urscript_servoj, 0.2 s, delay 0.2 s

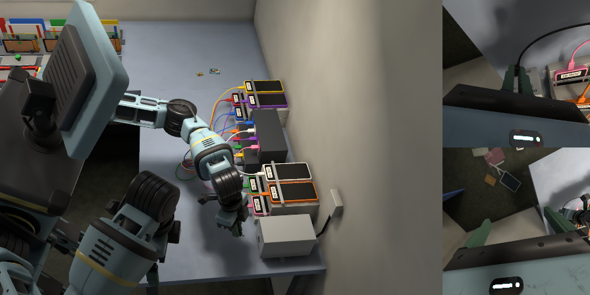R joints 149 48 -82 102 -60 114 -118, 420 -248 382, 0 0 -100, 0 100 0, 110. L joints 105 11 -78 76 67 -85 39, 601 2 86, 23 -11 -97, 41 91 -1, 10. Torso joints 406. Base. Camera 523 -656 1184, 0 67 -74, 100 7 7
servoj([2.5925, 0.8382, -1.4390, 1.7880, -1.0531, 1.9929, -2.0536]) # right
rq_move(0) # right
servoj([1.8338, 0.1865, -1.3547, 1.3311, 1.1741, -1.4906, 0.6863]) # left
rq_move(232) # left
set_torso([0.406])
set_base([0.000, 0.000, 0.0000])

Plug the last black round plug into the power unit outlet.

servoj([1.8213, 0.0830, -1.3538, 1.1803, 1.0741, -1.5338, 1.0264]) # left
rq_move(255) # left
